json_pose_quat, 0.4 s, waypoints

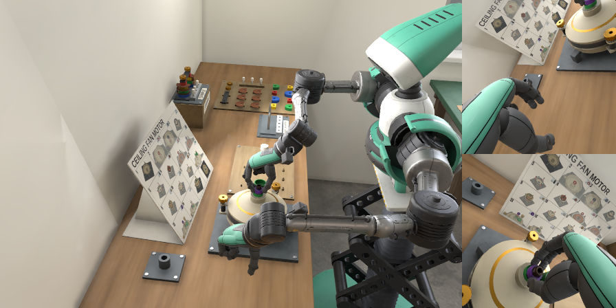R 463 185 146, 0 0 -100, 98 -20 0, 18, tips 16 30 124, 24 62 125, 6 63 125, -10 43 56, -22 42 51. L 488 495 151, -1 1 -100, -70 72 1, 52, tips 15 -13 124, 23 -80 125, 6 -80 125, -10 -40 66, -21 -39 59. Base. Camera 456 1283 926, 7 -85 -52, -99 -10 3
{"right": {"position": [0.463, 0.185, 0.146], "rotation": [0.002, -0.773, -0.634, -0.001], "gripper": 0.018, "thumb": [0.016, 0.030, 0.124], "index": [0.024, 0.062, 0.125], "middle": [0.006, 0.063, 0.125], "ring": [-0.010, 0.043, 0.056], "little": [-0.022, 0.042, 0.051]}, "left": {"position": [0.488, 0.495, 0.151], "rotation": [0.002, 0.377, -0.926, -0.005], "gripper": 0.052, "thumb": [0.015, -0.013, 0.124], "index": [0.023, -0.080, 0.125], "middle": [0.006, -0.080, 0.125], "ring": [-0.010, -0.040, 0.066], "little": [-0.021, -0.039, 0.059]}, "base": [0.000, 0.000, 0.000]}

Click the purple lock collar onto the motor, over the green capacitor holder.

{"right": {"position": [0.463, 0.185, 0.147], "gripper": 0.027, "thumb": [0.016, 0.024, 0.124], "index": [0.024, 0.067, 0.125], "middle": [0.006, 0.069, 0.125], "ring": [-0.011, 0.043, 0.056], "little": [-0.021, 0.041, 0.051]}, "left": {"position": [0.488, 0.496, 0.151], "rotation": [0.001, 0.376, -0.926, -0.007], "thumb": [0.015, -0.014, 0.124], "middle": [0.006, -0.081, 0.125], "little": [-0.021, -0.039, 0.060]}, "base": [0.000, 0.001, 0.000]}
